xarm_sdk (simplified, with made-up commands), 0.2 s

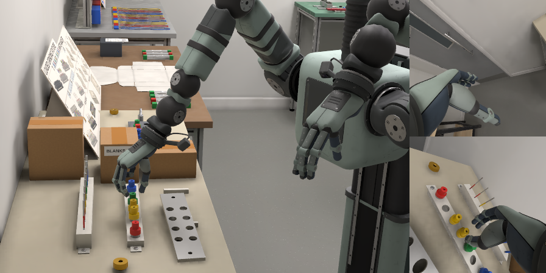R 533 -169 75, -1 1 -100, 99 -10 -1, 26, tips 12 20 105, 20 59 106, 5 59 106, -9 34 55. L 470 382 330, 0 0 -100, -97 -23 1, 81, tips 13 10 103, 18 -89 104, 3 -89 105, -11 -90 102. Base. Camera 1155 1148 718, -49 -80 -33, -86 51 4
right.set_servo_cartesian([532.7, -169.3, 75.3, -179.5, -0.3, 84.2])
right.set_gripper_position(276)
right.move_thumb(12.2, 20.0, 104.9)
right.move_index(20.1, 58.6, 105.6)
right.move_middle(5.4, 58.9, 105.5)
right.move_ring(-8.5, 33.8, 55.4)
left.set_servo_cartesian([470.0, 382.3, 329.6, 179.7, -0.1, -76.8])
left.set_gripper_position(850)
left.move_thumb(12.6, 10.3, 103.3)
left.move_index(17.7, -89.0, 104.3)
left.move_middle(3.4, -89.5, 105.3)
left.move_ring(-10.6, -90.1, 102.1)
base.move(0.0, 0.0, 0.0)

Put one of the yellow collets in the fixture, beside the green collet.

right.set_servo_cartesian([533.7, -168.3, 60.9, -179.5, -0.3, 84.2])
right.set_gripper_position(155)
right.move_thumb(12.2, 27.0, 104.9)
right.move_index(20.1, 52.6, 105.6)
right.move_middle(5.4, 52.9, 105.5)
right.move_ring(-8.5, 33.8, 54.8)
left.set_servo_cartesian([470.1, 382.2, 329.6, 179.7, -0.1, -76.8])
base.move(-0.2, -0.1, 0.0)
